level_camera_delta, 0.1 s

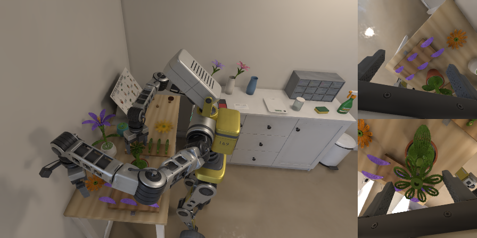R -182 780 654, -6 100 -7, 74 9 67, 86. L -331 681 402, 0 100 0, -45 0 89, 110. Base. Camera 1031, 3 66 75, 100 -4 0

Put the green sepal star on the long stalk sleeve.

R498501502497500502499 L500500500 B500500500
